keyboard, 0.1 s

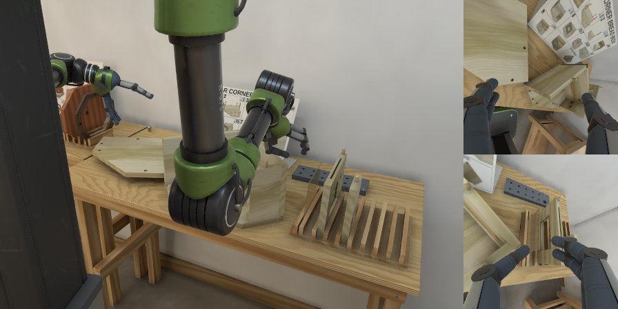R 177 422 950, 60 70 38, 80 -52 -30, 34, tips 0 -26 145, 12 25 146, -12 25 146. L -315 394 1204, 61 77 16, 79 -61 -10, 126, tips 0 75 145, 12 -74 147, -12 -74 147. Base. Camera 654, 1 42 91, 100 -2 0

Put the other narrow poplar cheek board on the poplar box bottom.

R> d10 s3 k3 q7 l3
